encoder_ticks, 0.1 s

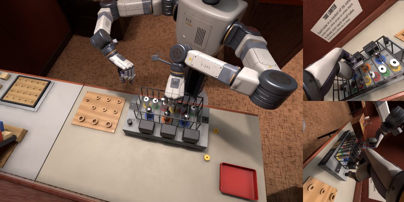R joints 84 49 -75 100 122 -62 -86, 539 -97 206, 40 32 -86, -51 86 9, 12, tips 15 27 125, 15 66 125, 7 43 74, -10 41 66, -21 39 59. L joints 109 36 -98 125 70 -102 115, 483 134 208, 3 1 -100, -87 -50 -4, 7, tips 16 -35 124, 24 -57 125, 7 -57 125, -10 -42 56, -22 -41 51. Torso joints 664. Base. Camera 775 334 854, -32 -35 -88, -69 73 -4
3003,2610,1190,3182,3432,1346,1067,12,15,27,125,15,66,125,7,43,74,-10,41,66,-21,39,59,3290,2459,935,3468,2839,892,3357,7,16,-35,124,24,-57,125,7,-57,125,-10,-42,56,-22,-41,51,664,0,0,2048

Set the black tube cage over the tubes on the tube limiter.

3002,2611,1190,3183,3432,1346,1066,12,15,27,125,15,66,125,7,43,74,-10,41,65,-21,39,60,3285,2456,933,3469,2834,892,3361,0,24,-84,90,18,-29,110,4,-31,109,-10,-43,56,-21,-41,51,664,0,0,2048
